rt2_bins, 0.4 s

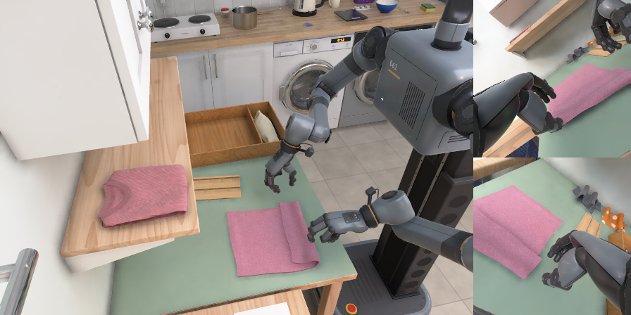R 429 -53 900, -28 9 -96, 96 0 -28, 35, tips 16 21 123, 26 73 125, 6 73 125, -13 40 67. L 379 166 890, 42 -7 -90, -90 4 -43, 44, tips 17 -17 123, 26 -77 125, 6 -78 125, -13 -40 67. Base. Camera 686 715 1699, -10 -76 -64, -98 17 -5

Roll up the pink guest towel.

0 118 140 128 124 94 129 158 128 128 128 128 128 128 128 128 128 128 128 128 131 127 126 131 145 128 144 128 127 128 128 129 128 128 129 128 128 128 128 128 128 128
